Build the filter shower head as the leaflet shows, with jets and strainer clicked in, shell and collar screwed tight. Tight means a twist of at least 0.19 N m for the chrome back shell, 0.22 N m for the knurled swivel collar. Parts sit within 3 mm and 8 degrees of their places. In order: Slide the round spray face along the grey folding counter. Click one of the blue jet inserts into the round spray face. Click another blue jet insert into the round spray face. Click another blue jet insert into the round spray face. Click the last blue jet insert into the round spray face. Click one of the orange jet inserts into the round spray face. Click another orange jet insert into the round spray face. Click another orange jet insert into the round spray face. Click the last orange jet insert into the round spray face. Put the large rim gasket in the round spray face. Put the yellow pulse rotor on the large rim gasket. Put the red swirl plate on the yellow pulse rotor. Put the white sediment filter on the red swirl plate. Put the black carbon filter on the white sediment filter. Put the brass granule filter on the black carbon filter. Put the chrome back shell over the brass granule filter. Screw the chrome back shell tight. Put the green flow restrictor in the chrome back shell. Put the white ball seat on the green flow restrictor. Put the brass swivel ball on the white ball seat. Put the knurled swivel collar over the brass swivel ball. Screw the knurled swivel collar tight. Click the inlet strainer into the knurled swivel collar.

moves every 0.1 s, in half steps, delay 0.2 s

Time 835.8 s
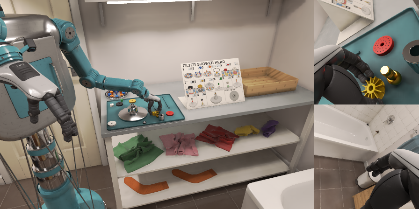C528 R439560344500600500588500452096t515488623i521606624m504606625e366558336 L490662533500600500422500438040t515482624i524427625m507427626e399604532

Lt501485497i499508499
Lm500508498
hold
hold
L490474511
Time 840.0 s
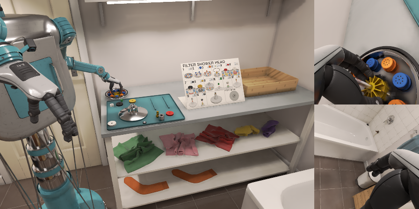C528 R439560345500600500588500452096t515488623i521606624m504606625e366558336 L417662609500600500419500441037t515479624i524427625m507427625e351580551

Lt500492499i499504500m500503500
Lt501500500i499500500m499500500
Lt501501500i499499500m500499500
Lt501501500i500498500m500498500
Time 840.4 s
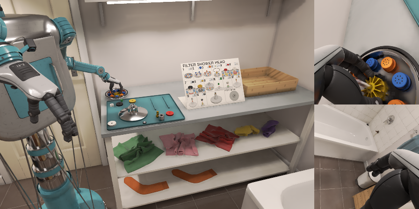C528 R439560344500600500588500452096t515488623i521606624m504606625e366558336 L417662609500600500419500441038t514479624i525427625m507427625e351580551

Lt500501500i500497500m500497500
Lt500501500
Lt500501500
hold
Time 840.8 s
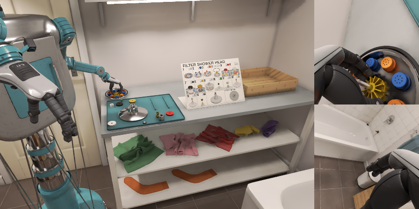C528 R439560344500600500588500452096t515488623i521606624m504606625e366558336 L417662608500600500419500441042t515482624i524425625m507425625e351580551

Lm500497500
hold
hold
L502472499
L508444494t500503500i500498500m500495500
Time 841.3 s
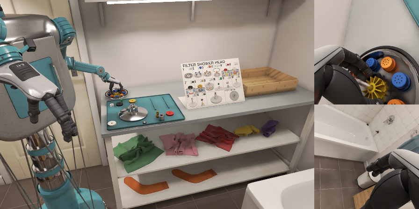C528 R439560344500600500588500452096t515488623i521606624m504606625e366558336 L417662608500600500419500441044t515482624i524423625m507424625e351580551

L535440471t500507500i500493500m500493500
L569450443497500499500m500495500
L590466427
L594478422
